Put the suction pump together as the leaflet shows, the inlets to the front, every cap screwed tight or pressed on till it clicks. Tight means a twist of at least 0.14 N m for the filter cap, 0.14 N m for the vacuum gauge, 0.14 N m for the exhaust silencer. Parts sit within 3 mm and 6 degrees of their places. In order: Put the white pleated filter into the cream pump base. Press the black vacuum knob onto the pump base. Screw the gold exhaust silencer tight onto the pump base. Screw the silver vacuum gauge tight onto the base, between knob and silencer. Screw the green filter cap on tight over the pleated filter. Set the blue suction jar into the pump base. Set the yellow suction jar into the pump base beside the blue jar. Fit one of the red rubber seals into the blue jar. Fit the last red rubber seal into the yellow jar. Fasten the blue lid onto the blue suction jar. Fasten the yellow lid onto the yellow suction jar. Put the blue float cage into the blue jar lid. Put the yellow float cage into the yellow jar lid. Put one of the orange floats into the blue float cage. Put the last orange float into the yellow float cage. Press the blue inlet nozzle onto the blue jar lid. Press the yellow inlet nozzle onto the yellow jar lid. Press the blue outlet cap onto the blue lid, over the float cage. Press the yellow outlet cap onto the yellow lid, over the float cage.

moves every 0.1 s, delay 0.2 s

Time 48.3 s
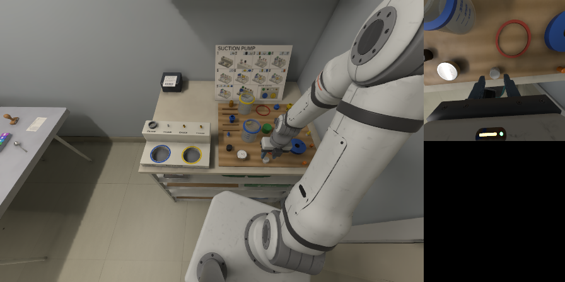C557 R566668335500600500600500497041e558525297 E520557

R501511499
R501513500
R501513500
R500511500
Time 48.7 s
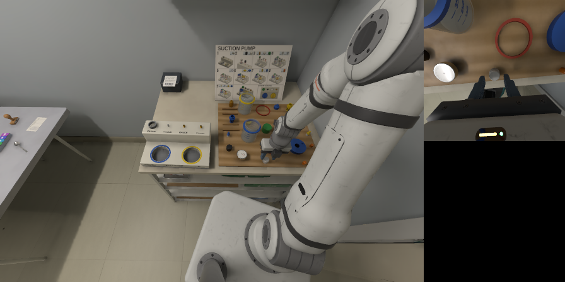C557 R566672335500600500600500498041e559527301 E520557

R500509500
hold
hold
R500500499500500500460
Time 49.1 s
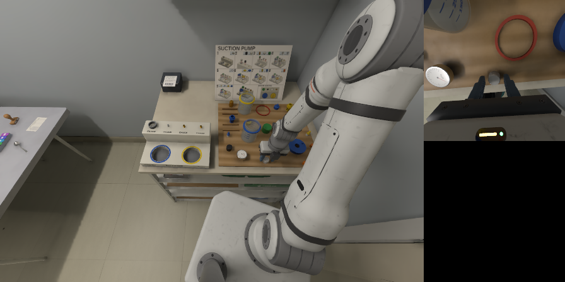C557 R566675335500600500600500498041e560529305 E520557

R500500499500500500460
R500500500500500500460
R500499500500500500467
hold
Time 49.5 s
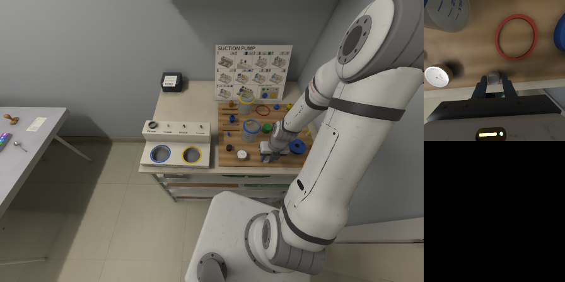C557 R566675335500600500600500498027e560529305 E520557

R500500500
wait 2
R500493500
R498485501
R491479502
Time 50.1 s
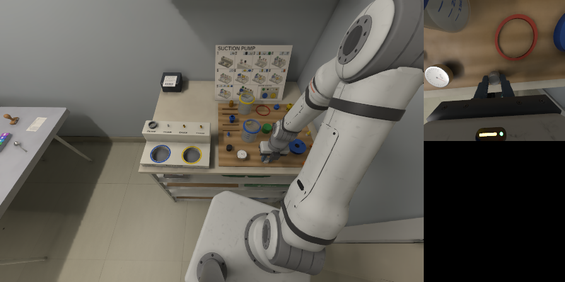C557 R566674335500600500600500498026e559529303 E520557

R481477505
R467478508
R457480510
R452481512
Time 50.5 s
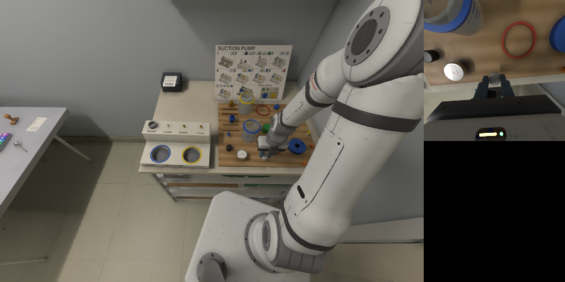C557 R560666337500600500600500497026e556525297 E520557

R451481512
R451482512
R450482513
R450482513
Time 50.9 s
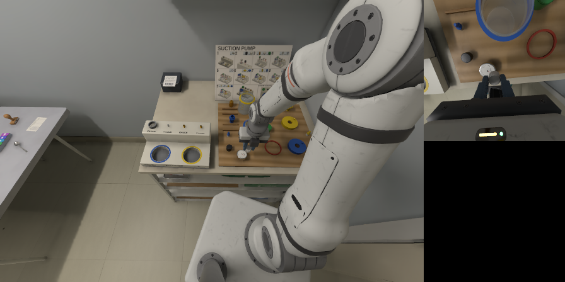C557 R539657342500600500600500498026e546522291 E520557

R450482512500501500500
R450482512
R450483513
R450483513
